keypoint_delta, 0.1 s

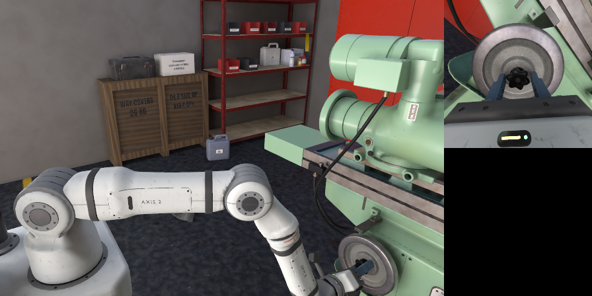R 407 660 692, 83 -1 55, 35 -77 -53, 48. Camera 1353, 0 38 93, 100 0 0

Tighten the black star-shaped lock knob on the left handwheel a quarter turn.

R499501502497509506504488495
